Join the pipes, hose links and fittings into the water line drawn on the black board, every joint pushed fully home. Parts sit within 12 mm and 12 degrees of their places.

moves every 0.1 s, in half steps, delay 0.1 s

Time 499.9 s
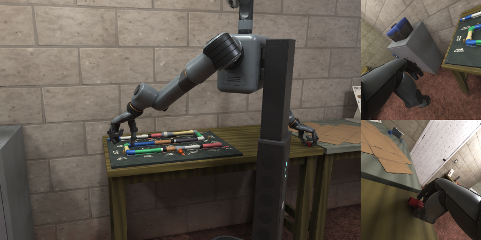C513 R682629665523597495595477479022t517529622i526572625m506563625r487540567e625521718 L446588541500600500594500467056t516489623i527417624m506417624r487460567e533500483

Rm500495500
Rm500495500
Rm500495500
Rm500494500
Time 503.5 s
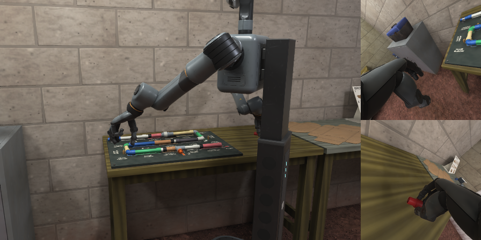C513 R611613664505600507558491581008t517533623i525568625m506548624r486543556e582540717 L446588541500600500594500467056t516489623i527417624m506417624r487460567e533500483

R422502498497462501500e388492463
R422500500497464501500e402480465
R422500500496464501500e406468465
R423502501496464501500e418460467
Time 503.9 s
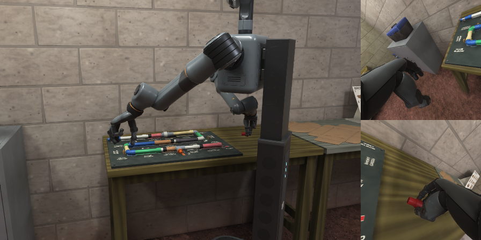C513 R593614664502600505532494594008t517533623i525568625m506548624r486543556e558538709 L446588541500600500594500467056t516489623i527417624m506417624r487460567e533500483

R423502501495462502500
R423500501495464502500
R423504501496464501500
R432512499496468501500
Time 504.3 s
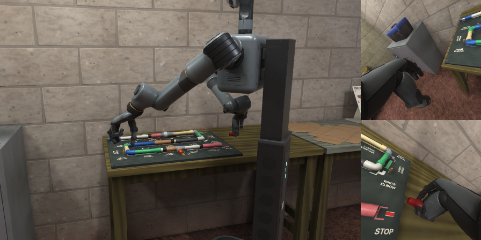C513 R576614664500600502505498600008t517533623i525568625m506548624r486543556e543528704 L446588541500600500594500467056t516489623i527417624m506417624r487460567e533500483

R451522500497476501500
R472528501498486499500
R485522501500494500500
R494512500
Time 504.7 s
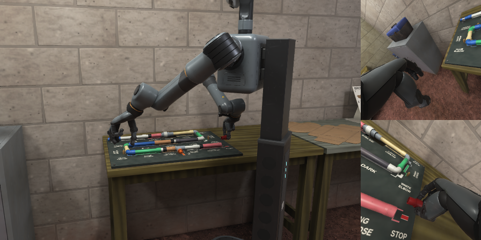C513 R566619663500600500489500599008t517533623i525568625m506548624r486543556e538524700 L446588541500600500594500467056t516489623i527417624m506417624r487460567e533500483

R498506499500498500500
hold
hold
hold
R503506484511504506500
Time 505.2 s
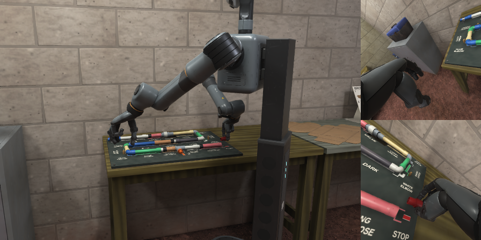C513 R566620663500600501488499599008t517533623i525568625m506548624r486543556e537524700 L446588541500600500594500467056t516489623i527417624m506417624r487460567e533500483

R505514468524508511500
R506516460528510512500e498580427
R506516460528508512500e494566421
R502516469516504508500e497544442
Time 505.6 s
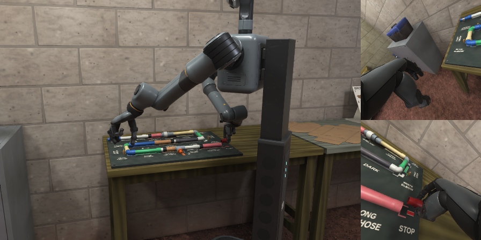C513 R567622659495599515493485599008t517533623i525568625m506548624r486543556e537536690 L446588541500600500594500467056t516489623i527417624m506417624r487460567e533500483

R502516484
R501514496
R502510501
hold
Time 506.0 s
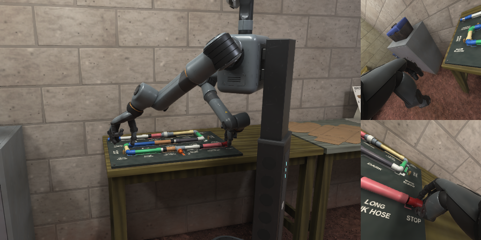C513 R567625654491597522496478597008t517533623i525568625m506548624r486543556e537543682 L446588541500600500594500467056t516489623i527417624m506417624r487460567e533500483

R501502498
Rt502513496
Rt502514495i499489497
Ri499488497m500498499
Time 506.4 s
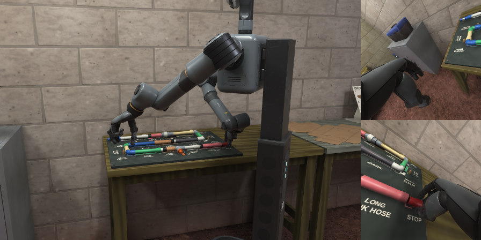C513 R567626654492597522496478597008t517534623i525568625m506548624r486543556e537543682 L446588541500600500594500467056t516489623i527417624m506417624r487460567e533500483

hold
hold
R499502502
R499504502
hold
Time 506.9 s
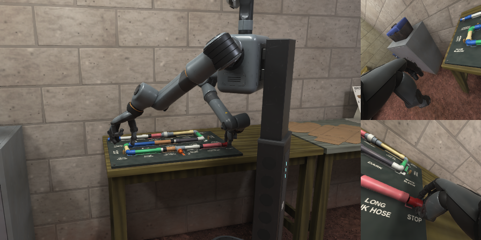C513 R567626654492597522496478597008t517534623i525569625m506548624r486543556e537543682 L446588541500600500594500467056t516489623i527417624m506417624r487460567e533500483

Rt503516494i499486496m500497498
hold
Rm500497499
hold
R499502502
